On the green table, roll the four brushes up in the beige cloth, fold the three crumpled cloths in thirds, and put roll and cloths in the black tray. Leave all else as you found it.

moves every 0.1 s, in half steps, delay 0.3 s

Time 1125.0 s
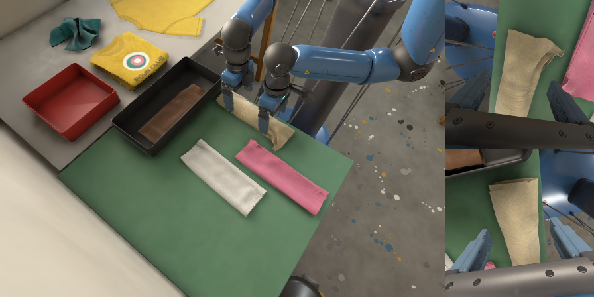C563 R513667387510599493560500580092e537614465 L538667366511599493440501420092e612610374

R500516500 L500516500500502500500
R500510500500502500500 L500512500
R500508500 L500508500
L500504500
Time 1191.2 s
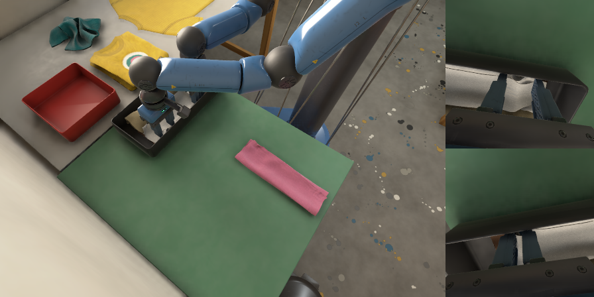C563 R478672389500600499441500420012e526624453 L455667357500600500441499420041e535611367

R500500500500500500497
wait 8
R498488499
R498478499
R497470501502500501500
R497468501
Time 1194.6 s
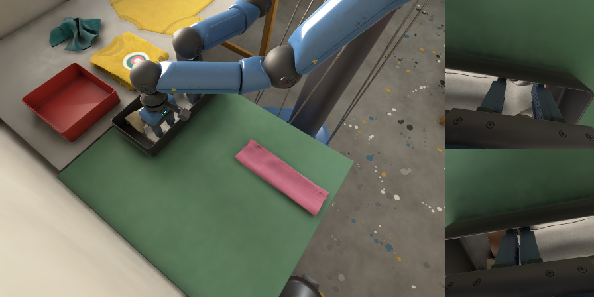C563 R476671387500600500441500419010e524623450 L456670357500600500441500420041e535611367

L500500500500502500508
hold
hold
hold
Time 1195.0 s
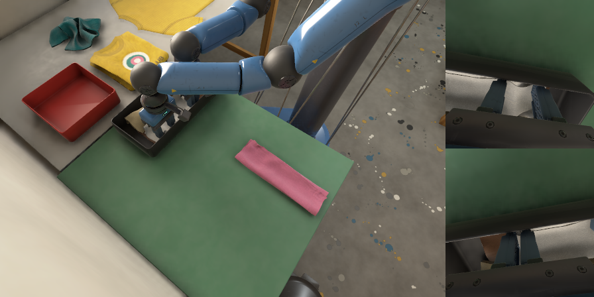C563 R475671385500600500441500419010e523622448 L456671357500600500441500419040e535610367

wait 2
R502502504
R504502508 L502502501
R508502510498500499500 L502504501
R511502512 L500504500
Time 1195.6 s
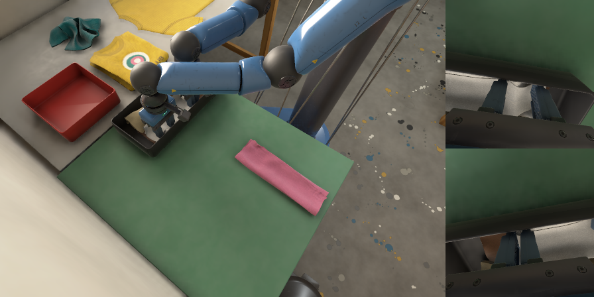C563 R475671385500600500441500419010e523622448 L456671357500600500441500420039e535610367

R509504511 L500502500502498501500
R508504510501502498500 L500502500
hold
R501502503500500500500
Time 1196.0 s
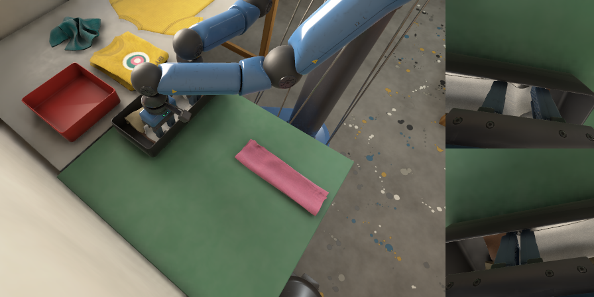C563 R476671387500600499441499419010e524623450 L456671357500600500441500419039e535611367

hold
R500500500
hold
R500502500 L500502500
L500504500
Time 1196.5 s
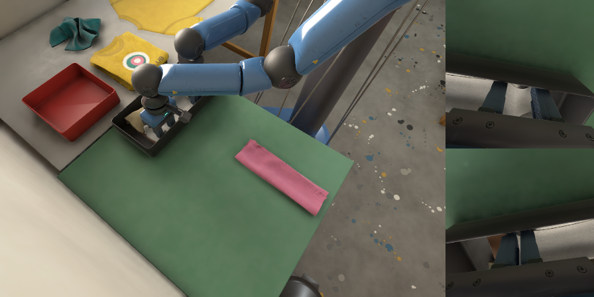C563 R477672388500600500441500419010e525623451 L456672357500600501441501419039e535611366

R500502500 L500504500
L500504500
R500502500 L500504500
hold
hold
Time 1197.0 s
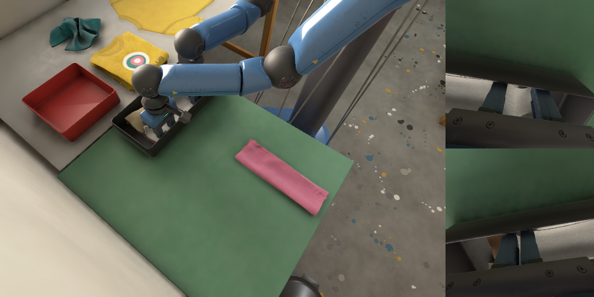C563 R477672388500600500441500419010e525623451 L456672357500600501441501419039e535611366

R500502500 L501504498
R500504500
hold
R500502500
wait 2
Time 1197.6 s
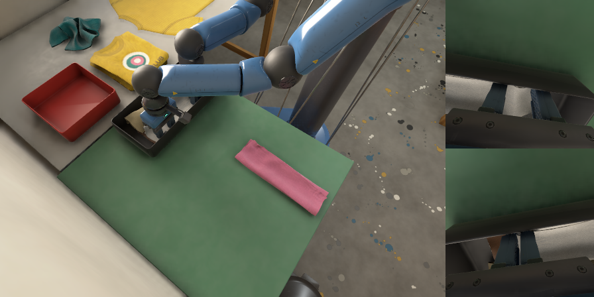C563 R477672388500600500441500419010e525623451 L456673357500600501441501419039e535611366

R500502500500500500504 L500504500500500500503
R501502503
R502502504500500500506 L501502498498500499505
R502502504 L499504497
R502502504500500500504 L499504497500500500507
R504502505 L499502497
R505502503500500500505 L499502497500500500503
R503504502 L498504496
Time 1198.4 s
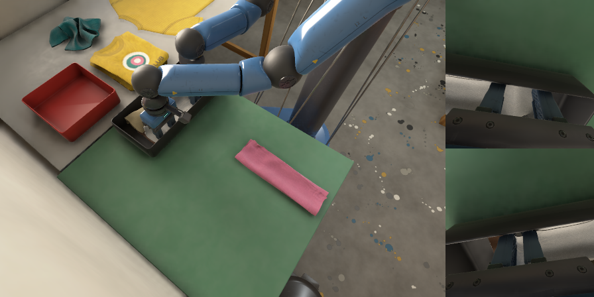C563 R477672388500600499441500419016e525624452 L455673357500600500441500419044e535610366

R502504504501500498505
R504504505 L498502496
R502502504500500500505 L498504496500500500504
R504504505 L498504496
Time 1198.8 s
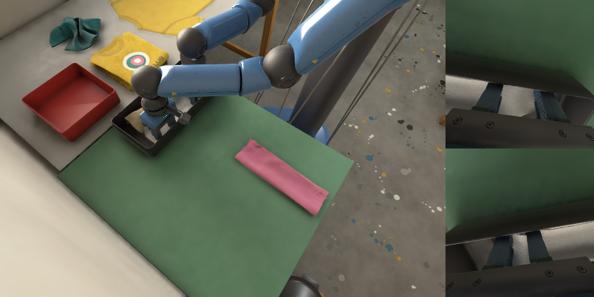C563 R478673389500600499441499419030e526624453 L455673357500600500441500419048e534610366

R504504505500500500505 L498504496500500500503
R504504505
R502504504503500499505 L498504496
R502504504
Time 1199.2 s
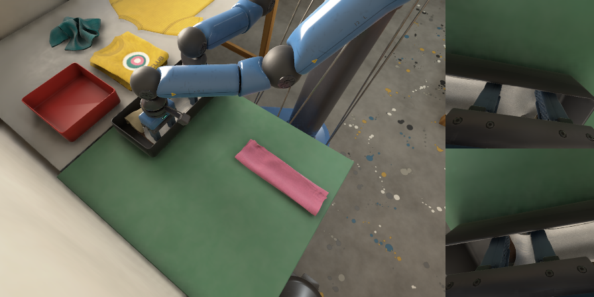C563 R479673390500600499441499419035e527624454 L455673356500600500441500419052e534610366

R502504504 L498504496
hold
L498504496500500500503
hold
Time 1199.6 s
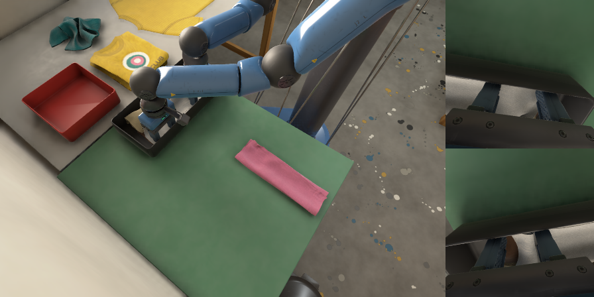C563 R480673391500600500441500419045e527624454 L455673356500600501441500419055e533610366

R502506501501500498500 L497502498
hold
hold
hold
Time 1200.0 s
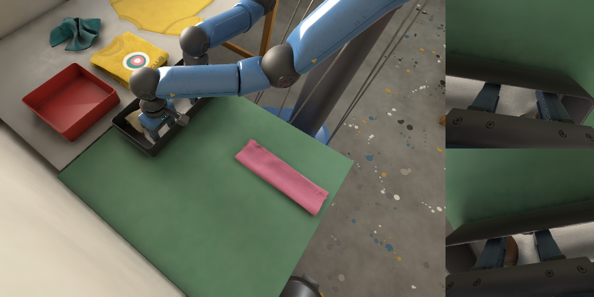C563 R480673391500600499441499419046e528624455 L455673356500600501441501419057e533609366

hold
R501492503 L498490499499500502500
R501478503 L498476499
R500468500 L500468500500500500497
R498462499500498500503 L501464503
R495462497498498503500 L499462504
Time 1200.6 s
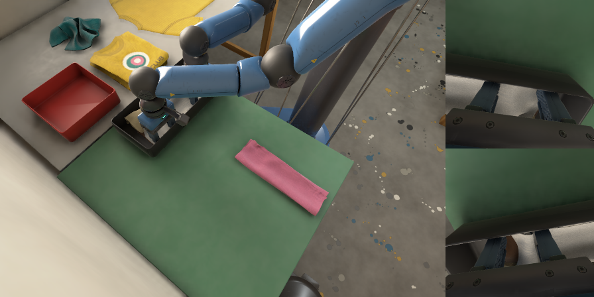C563 R480672392500600500441500420045e528625455 L454671355500600500441500419058e534610366

R492462497494500506505 L497462508
R492468497491500506500 L496468509
R494478498492500504500 L497476508
R496488499495500504500 L499488504
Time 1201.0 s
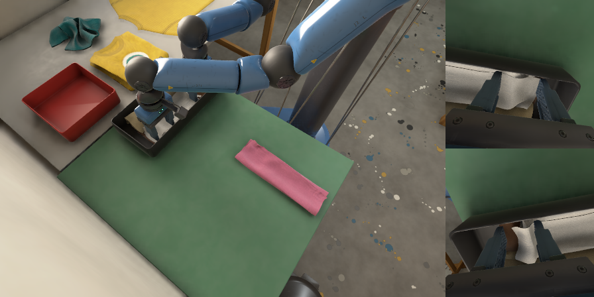C563 R479665391499600499441499419048e527624454 L454665356500600500441500419055e533610366

hold
L500500500500500500503
hold
hold
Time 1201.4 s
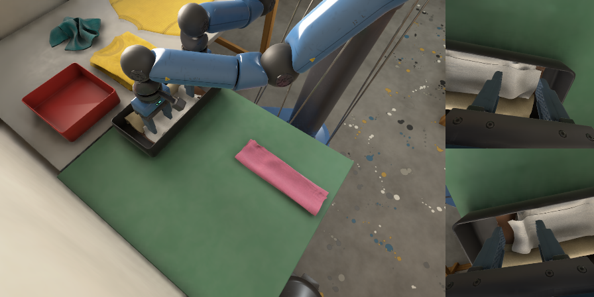C563 R478659391495600493441492419050e527625455 L454659357500600500441500419055e533609366

hold
hold
hold
hold
R502502501503500499497 L499502497499500502497
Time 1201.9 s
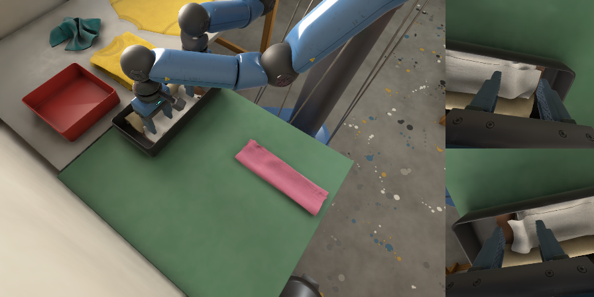C563 R478659391495600493441492419050e528625455 L454659357500600500441500419058e533609366

R505506503504500501500 L497506493501500503500
R507510504504500501500 L495510489
R507512504504502501500 L495512489503500502500
R505514503506502502497 L495514489502500504497
R505516503506500502500 L496516488502500504500
R505516503504500501497 L496516488502500504497
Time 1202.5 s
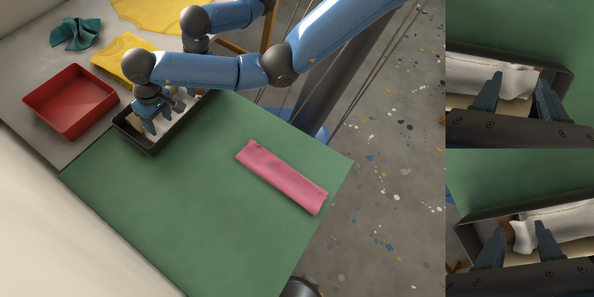C563 R479661391495600496441494419047e528625455 L453661356499600500441500419055e533609366

R504516501504500501500 L497516491
R504518498504500501497 L497518493502500501497
R504518498504500501500 L497518493
R502520497503500499497 L500520493501500503497
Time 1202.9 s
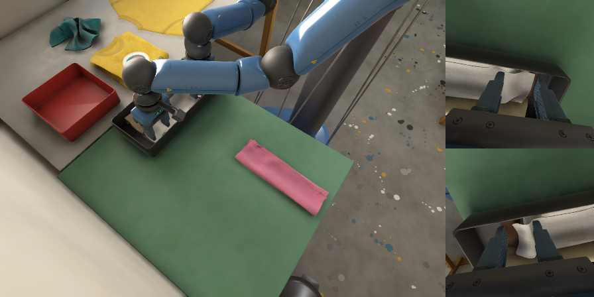C563 R480664392494600500441497419041e528625455 L452664354496600502441500419049e533609364

R502520497503500499500 L499520494501500503500
R501516498503500499497 L501518496502500501497
R501512498 L499512497
R501506498500500500497 L499506497499500502497
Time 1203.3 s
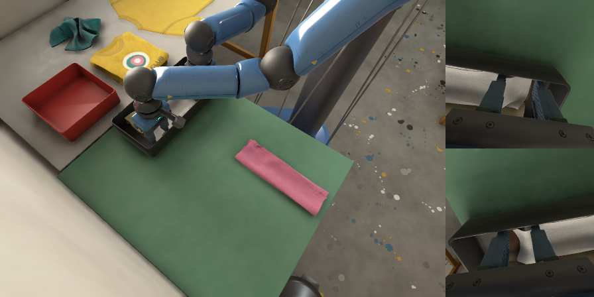C563 R480669391494600503441500419035e528625454 L451669352495600503441500419043e533609363

hold
R500500500500500500497 L502500501500500500497
hold
R500500500500500500497 L500500500500500500497
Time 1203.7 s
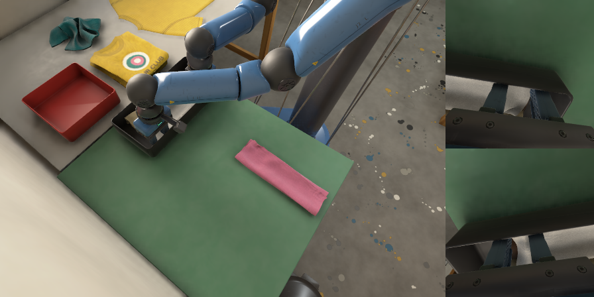C563 R481671391495600504441500419029e528624454 L451671351494600504441500419037e533609363

hold
R500500500500500500497 L500500500500500500497
R500500500500500500495 L500500500500500500495
R500502500500500500495 L500502500500500500495
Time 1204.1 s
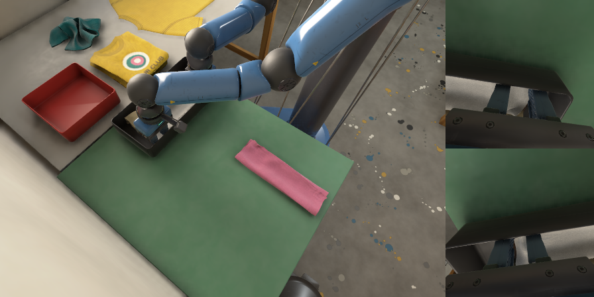C563 R480671391494600504441500419023e528624454 L451671351494600504441500419031e533609363

R500504500500500500495 L500504500500500500495
R501506503500500500495 L500504500500500500495
R501506503 L500504500500500500495
R502506501500500500497 L500506500500500500495
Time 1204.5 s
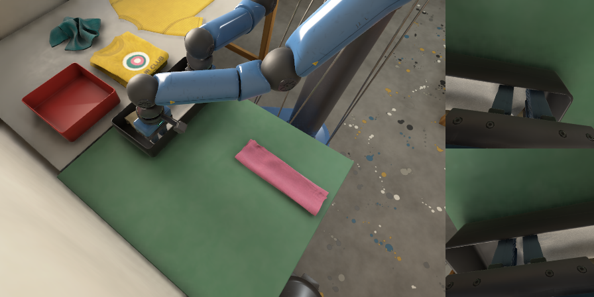C563 R480672391494600504441500419015e528624454 L451672351494600504441500419023e533609363

R501506503 L500506500500500500495
R503506507501500498497 L498506499500500500496
R506506509 L497506498
R508508510 L498506496500500500497
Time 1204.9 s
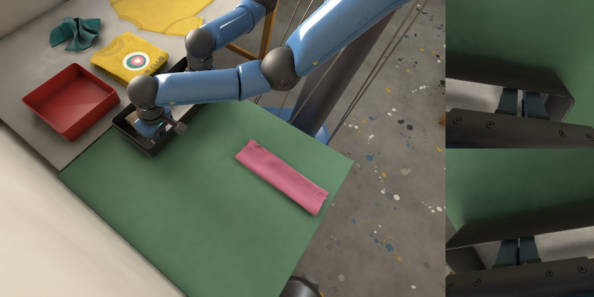C563 R480672391494600504441500419008e528624454 L451673351494600504441500419013e533609363

R507508512 L496504495
R508508513 L498504496500500500497
R508508513 L498506496
R508506513 L498504496
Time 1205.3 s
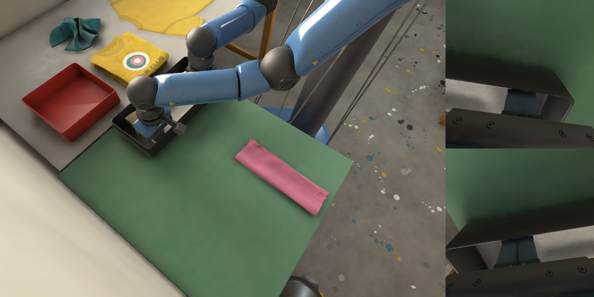C563 R481672392494600504441499419006e529625455 L451673351494600504441500419002e532608363

R508506513 L496504495
R509508511 L497504493
R508508513 L497504493
R508506513
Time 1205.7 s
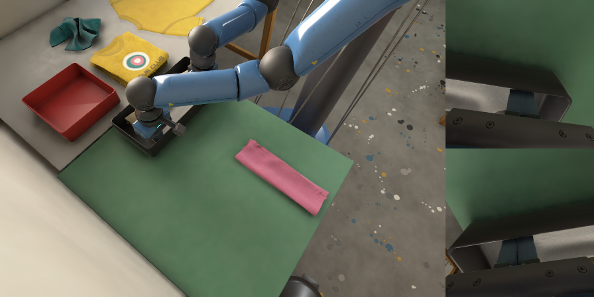C563 R482672393494600504441499419006e530625457 L450673350494600504441500419000e532608362

R510508514 L497506493
R510508514 L496504492
R510506514 L496504492
R506504509500500500497
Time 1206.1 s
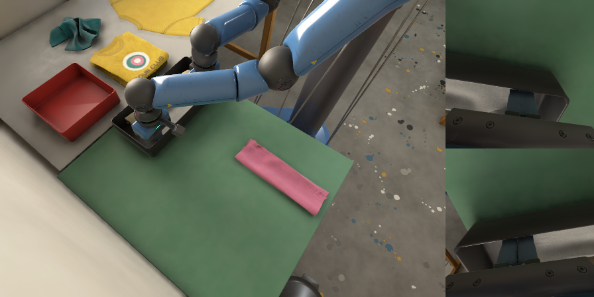C563 R483672395494600503441499419006e531625458 L450673350494600504441500419000e531608362

R504504508 L498506496
R502504504 L498506496
R502504501501500498505
R500504500
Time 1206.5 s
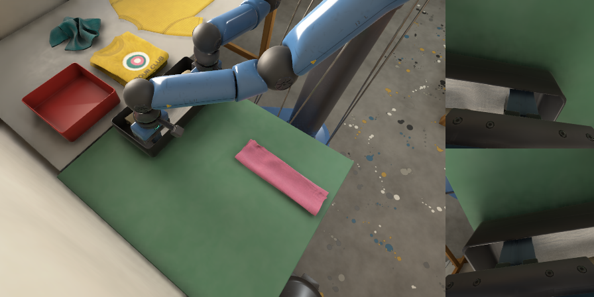C563 R485673397494600504441499419003e533626461 L449673349494600504441500419000e530607362

hold
hold
hold
hold
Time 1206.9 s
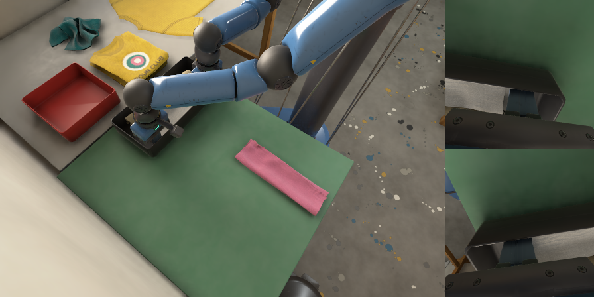C563 R485673398494600504441500419002e533626461 L449673349494600504441500419000e530607362

R500496500500500500500 L499496497498500499500
R500486500497500501500 L499486497
R500478500 L499478497498500499500
R500474500494500501510 L502472501497500498510
R498472496493500500506 L502472504497500498509
R494474494494500501521 L503474507498500496523
